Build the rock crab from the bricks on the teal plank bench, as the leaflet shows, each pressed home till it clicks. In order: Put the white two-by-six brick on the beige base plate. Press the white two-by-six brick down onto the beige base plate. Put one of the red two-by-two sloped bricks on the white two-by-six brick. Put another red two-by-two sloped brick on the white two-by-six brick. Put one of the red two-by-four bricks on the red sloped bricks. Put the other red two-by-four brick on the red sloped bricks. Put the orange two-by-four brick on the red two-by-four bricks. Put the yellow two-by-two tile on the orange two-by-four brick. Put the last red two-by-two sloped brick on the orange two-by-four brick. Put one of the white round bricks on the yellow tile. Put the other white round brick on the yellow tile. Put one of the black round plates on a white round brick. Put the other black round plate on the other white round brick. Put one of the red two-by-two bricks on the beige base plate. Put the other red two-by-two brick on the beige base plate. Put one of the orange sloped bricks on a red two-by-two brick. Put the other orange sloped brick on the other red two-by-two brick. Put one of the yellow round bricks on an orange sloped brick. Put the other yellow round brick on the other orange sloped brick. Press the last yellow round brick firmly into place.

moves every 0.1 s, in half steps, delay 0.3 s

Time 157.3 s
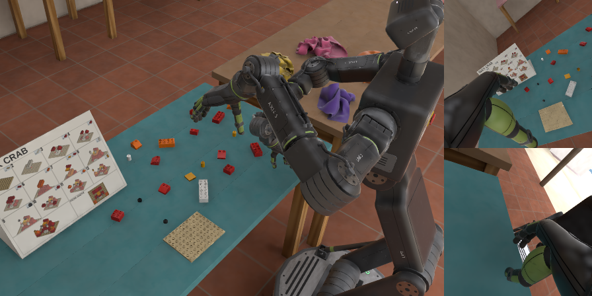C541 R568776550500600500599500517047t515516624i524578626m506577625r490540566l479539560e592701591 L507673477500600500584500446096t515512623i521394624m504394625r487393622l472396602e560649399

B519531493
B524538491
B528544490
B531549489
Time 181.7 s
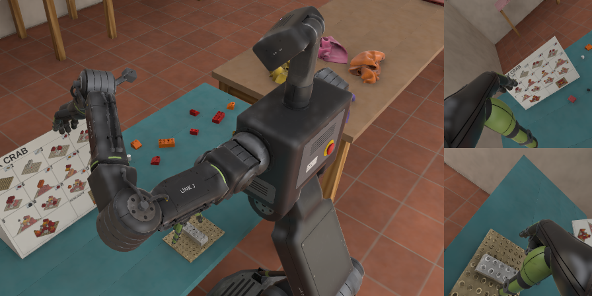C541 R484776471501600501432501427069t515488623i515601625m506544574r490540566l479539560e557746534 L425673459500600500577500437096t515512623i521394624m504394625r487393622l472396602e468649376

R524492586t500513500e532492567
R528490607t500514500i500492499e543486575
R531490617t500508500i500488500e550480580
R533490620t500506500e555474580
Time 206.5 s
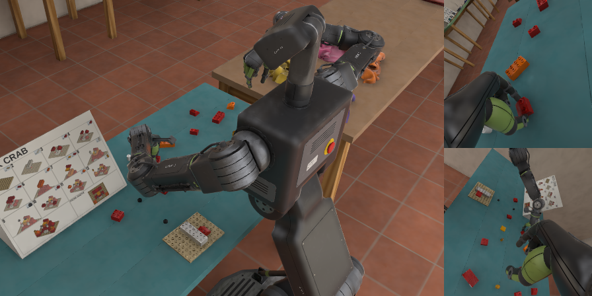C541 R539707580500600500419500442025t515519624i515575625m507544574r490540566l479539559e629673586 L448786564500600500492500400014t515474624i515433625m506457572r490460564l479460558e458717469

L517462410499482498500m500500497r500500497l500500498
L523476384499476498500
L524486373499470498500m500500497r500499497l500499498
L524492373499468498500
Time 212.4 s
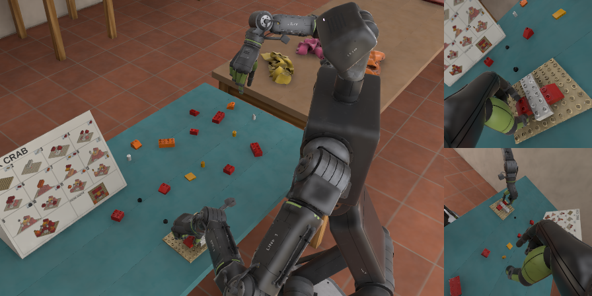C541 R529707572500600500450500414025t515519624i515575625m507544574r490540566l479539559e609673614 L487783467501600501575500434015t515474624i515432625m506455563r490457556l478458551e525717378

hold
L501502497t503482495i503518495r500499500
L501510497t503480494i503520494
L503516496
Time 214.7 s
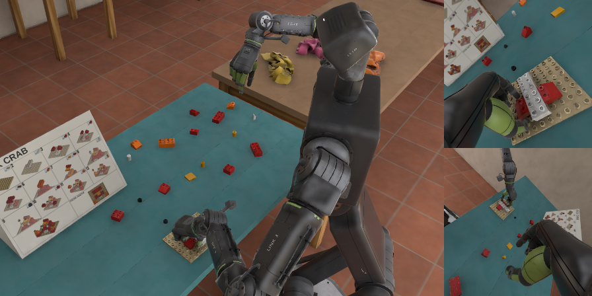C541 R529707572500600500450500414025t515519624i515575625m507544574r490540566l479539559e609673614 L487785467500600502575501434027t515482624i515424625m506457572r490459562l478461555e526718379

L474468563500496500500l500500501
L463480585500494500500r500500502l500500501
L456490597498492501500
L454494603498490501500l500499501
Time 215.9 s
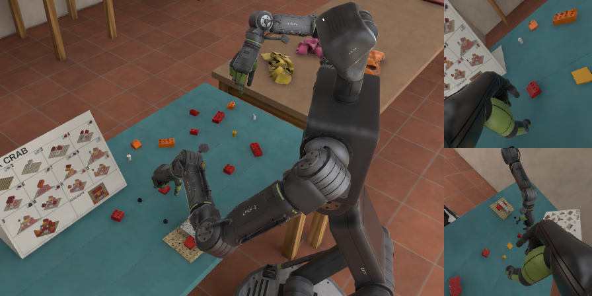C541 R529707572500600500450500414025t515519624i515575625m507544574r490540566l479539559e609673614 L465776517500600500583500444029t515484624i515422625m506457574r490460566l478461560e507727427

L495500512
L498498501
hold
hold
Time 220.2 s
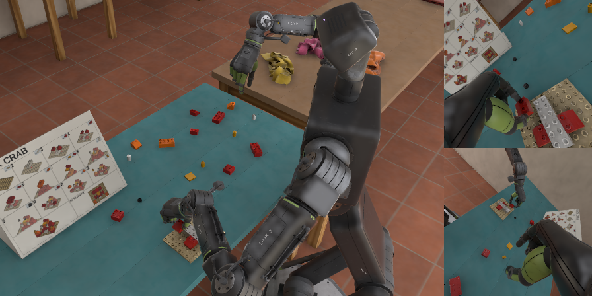C541 R529707572500600500450500414025t515519624i515575625m507544574r490540566l479539559e609673614 L478776475501600501575500434014t515473624i515432625m507456563r490459557l478458551e518718385

hold
L503504496
L501510497r500499500
L499516498498500501500
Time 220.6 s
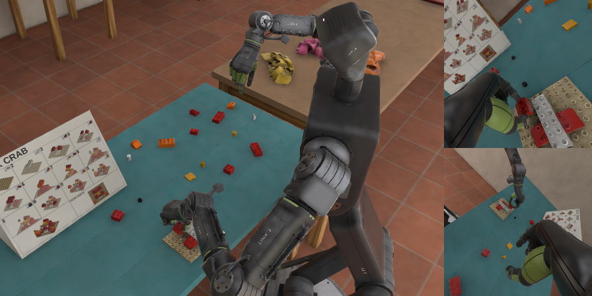C541 R529707572500600500450500414025t515519624i515575625m507544574r490540566l479539559e609673614 L478777475501600501575500434015t515473624i515432625m507455562r490458556l478458551e518718386

L501520497
L502518499
L502514499
L502508499
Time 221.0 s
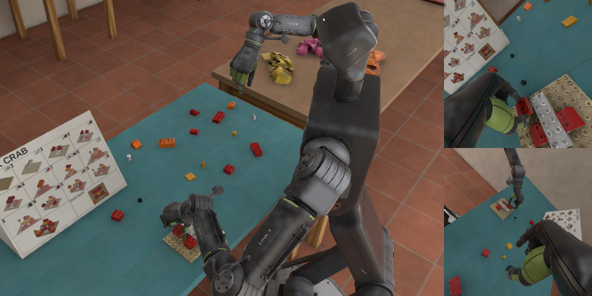C541 R529707572500600500450500414025t515519624i515575625m507544574r490540566l479539559e609673614 L478779475501600500575500434015t515473624i515432625m507455562r490458556l478458551e518719386

L504506500
L503506501
L502508499
hold
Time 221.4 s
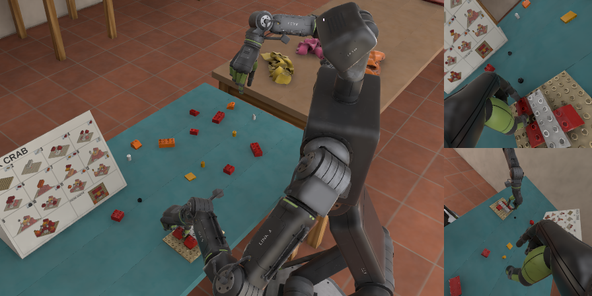C541 R529707572500600500450500414025t515519624i515575625m507544574r490540566l479539559e609673614 L478783475500600500575500434015t515473624i515432625m507455562r490457556l478458551e519720387

hold
Lt501481495i503519495
L503510496t501480494i503520494
L503516496
L503518496t501479494
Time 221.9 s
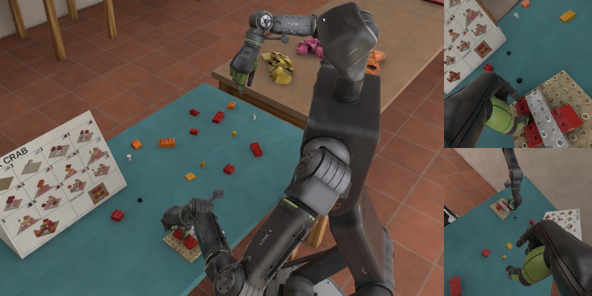C541 R529707572500600500450500414025t515519624i515575625m507544574r490540566l479539559e609673614 L478784476500600500575500434014t515473624i515432625m507455562r490457556l478458551e519721387

L503520494
L503518494
hold
hold
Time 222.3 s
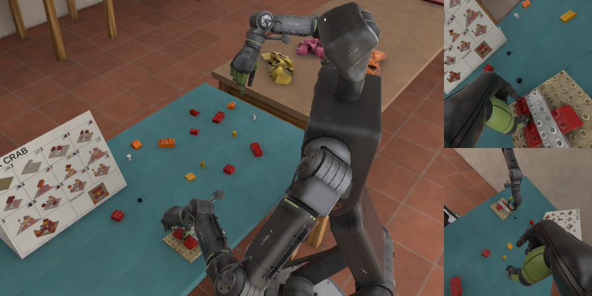C541 R529707572500600500450500414025t515519624i515575625m507544574r490540566l479539559e609673614 L478784476500600501575501434014t515473624i515433625m507455562r490457556l478458551e519721387

hold
L503500496499500498500
L506502495
hold
hold
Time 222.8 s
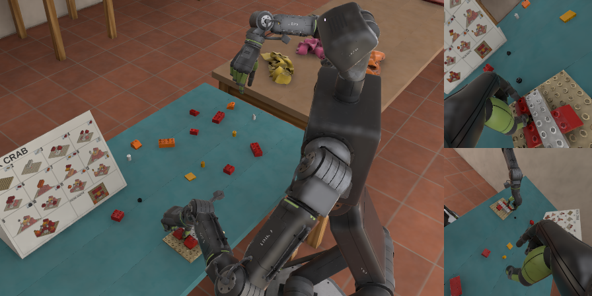C541 R529707572500600500450500414025t515519624i515575625m507544574r490540566l479539559e609673614 L478784476500600501575501434014t515473624i515433625m507455562r490457556l478458551e520721387

L504504495
hold
hold
L504508495
L504514495
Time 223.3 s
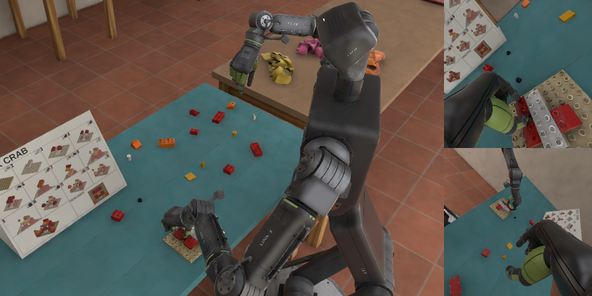C541 R529707572500600500450500414025t515519624i515575625m507544574r490540566l479539559e609673614 L478784475500600501575501434014t515473624i515432625m507455562r490457556l478458551e520721387

L504516495
L504516495
L504516495
hold
hold
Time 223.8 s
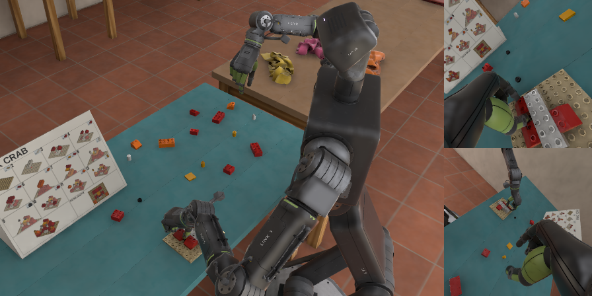C541 R529707572500600500450500414025t515519624i515575625m507544574r490540566l479539559e609673614 L478785475500600501575501434014t515473624i515433625m507455562r490457556l478458551e520722387

hold
L499498498500500500500t501489498i502510498
L500498500t500499500i500500501
Lt500502500i500498500
L498500501t500504500i500496500
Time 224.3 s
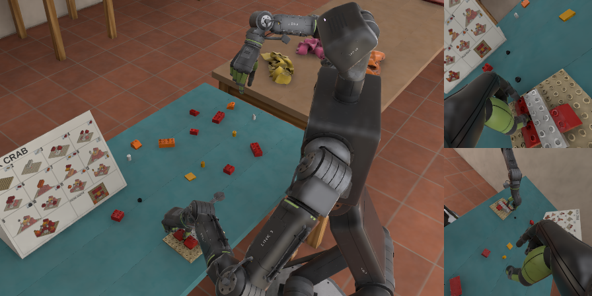C541 R529707572500600500450500414025t515519624i515575625m507544574r490540566l479539559e609673614 L478785475500600501575501434014t515473624i515433625m507455562r490457556l478458551e520722387

hold
Lt500502500i500499500
hold
hold
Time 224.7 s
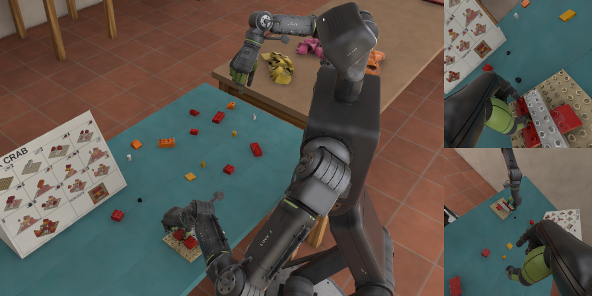C541 R529707572500600500450500414025t515519624i515575625m507544574r490540566l479539559e609673614 L478785476500600501575501434018t515476624i515430625m507455562r490457556l478458551e520722387

R497506506500490500500t500497500i500503500 L502484499t500502500
R489516517500476500500 L502468499
R479528529500460500500 L500442500500500500500
R475538538500444500500 L499422498t500501500i500499500m500501505r500502503l500500502
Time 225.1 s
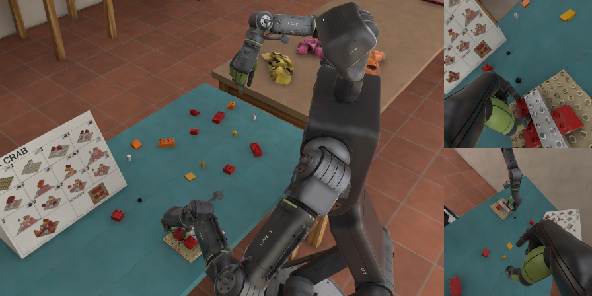C541 R529707572500600500450500413025t515519624i515575625m507544574r490540566l479539559e609673614 L478785476500600501575501434020t515477624i515429625m507455562r490457556l478458551e520722388

R471542544502432499500 L499402494i500498500m500501506r500502506l501502505
R471542544502426499500 L502390486m500500506r500502506l501503505
R474540541502424499500 L501384472m499500506r500500503l501502505
R476536537502426499500e415516483 L499388460m499500506r500500502l500500503e488434463
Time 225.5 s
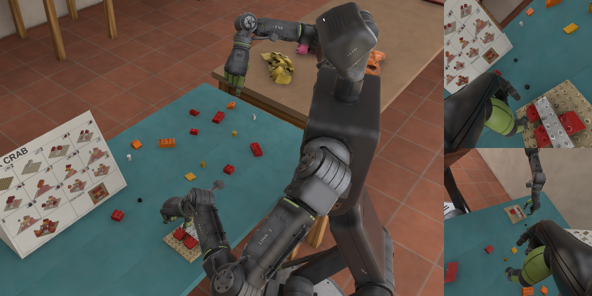C541 R524715580500600499483499401029t515516624i515577625m507544574r490540566l479539559e598681615 L478771476500600501575501434021t515479624i515429625m507456565r490459558l478458552e518718386

R478528532503434501500e430492487 L497392447m500500502r500500502l500500502
R481524528503440501500e440480488 L496398437499500498500m500500502r500500502l500500502
R484524526503442501500e448466491 L495406430m500500502r500500502
R482526527503440501500e448446491 L494412427m500500502r500500502
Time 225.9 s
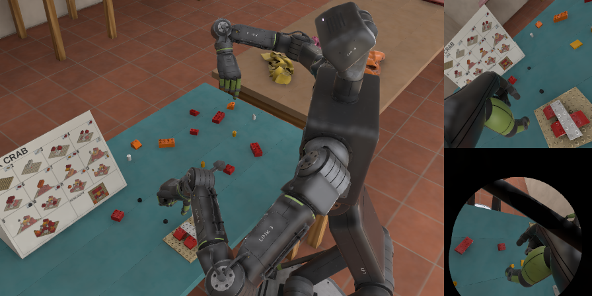C541 R517725589500600499543499410029t515516624i515577625m507544574r490540566l479539559e576689612 L477744468499600501575501434022t515479624i515427625m506456573r490460563l478460558e515703377

R480528531502434499500e440442484 L494414424m500500501
R480530535500428500500e437452479 L494414422497500499500
R478532536500422500500e444464475 L493422429
R478534536501420502500e452470477 L496434439
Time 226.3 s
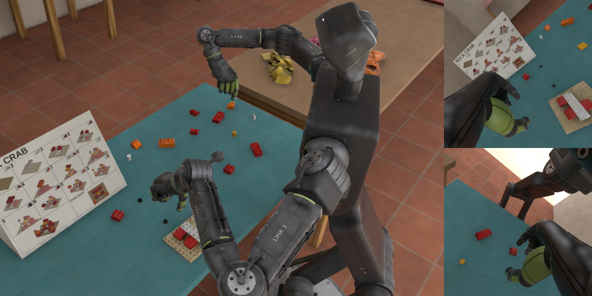C541 R513731596500600500579499439029t515516624i515577625m507544574r490540566l479539559e564679609 L475724452500600501575501434022t515479624i515427625m506456574r490460565l478460559e522687365

R479532533501422502500e456468476 L498452456
R481532532503422501500e469472480 L499468471
R479532533502420499500e476486483 L500482487
R479534533500420500500e486496491
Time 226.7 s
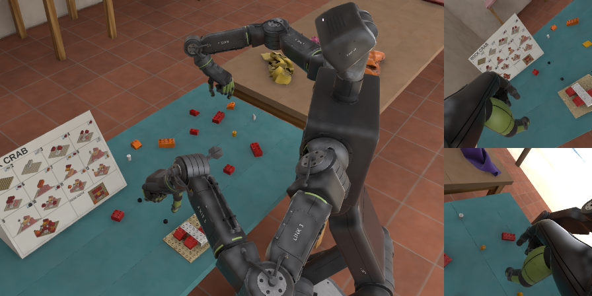C541 R508737603500600499599500486029t515516624i515577625m507544574r490540566l479539559e555673605 L474711440500600500575500434022t515479624i515427625m506456574r490460566l478460559e529680360

R479534533500422500500 L502498499
R480534535501422502500
R480536535501420502500
R480534535500420500500
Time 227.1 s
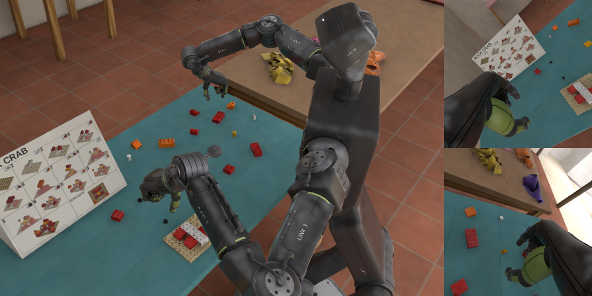C541 R502745612501600500587499550029t515516624i515577625m507544574r490540566l479539559e550669602 L473708437500600500575500434022t515479624i515427625m506456574r490460566l478460559e531677359

R479534533500422500500
R477536534499422503500
R478538536499420503500
R478538536499422503500e541522522 Le498504501
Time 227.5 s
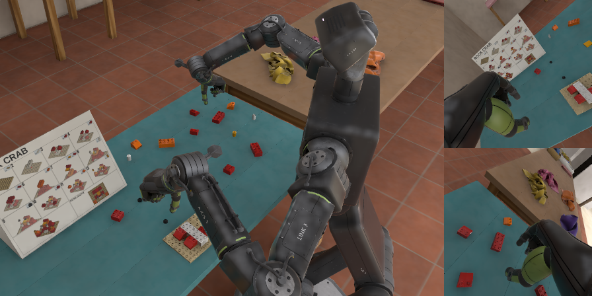C541 R498752619501600500550499587029t515516624i515577625m507544574r490540566l479539559e553670604 L474708437500600500575500434022t515479624i515427625m506456574r490460566l478460559e531677359

R476540540499422503500e544532520
R475540542499422503500
R473542543501422502500
R474544545501422502500
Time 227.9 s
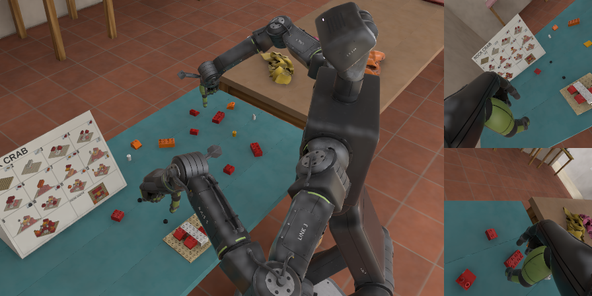C541 R492761627501600500492500600029t515516624i515577625m507544574r490540566l479539559e560673608 L474708437500600500575500434022t515479624i515427625m506456574r490460566l478460559e531677359

R474542541498432501500
R478536536498446501500e494536492
R482526527499460503500
R489518522500474504500
